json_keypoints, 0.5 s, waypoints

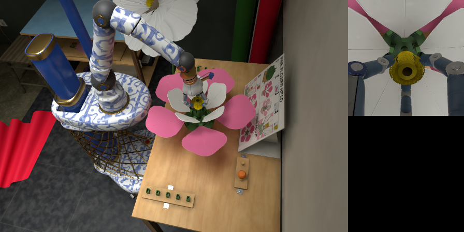R 485 8 982, 15 3 -99, 9 -100 -2, 45, tips 0 -29 146, 28 17 146, -25 15 146. Base. Camera 635 -702 1933, -21 53 -82, 97 21 -11
{"arm": {"points": [467.7, 4.3, 1100.2, 482.4, 40.5, 982.3, 488.1, -23.9, 980.9], "thumb": [0.0, -29.3, 146.4], "index": [28.3, 17.2, 146.1], "middle": [-24.7, 14.6, 146.0]}, "base": [0.0, 0.0, 0.000]}

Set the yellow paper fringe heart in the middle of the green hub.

{"arm": {"points": [467.8, 7.8, 1088.2, 482.3, 34.9, 969.5, 486.7, -15.1, 969.2], "thumb": [0.0, -14.3, 140.7], "index": [9.7, 5.7, 139.1], "middle": [-5.8, 4.5, 137.1]}, "base": [0.0, 0.1, 0.000]}
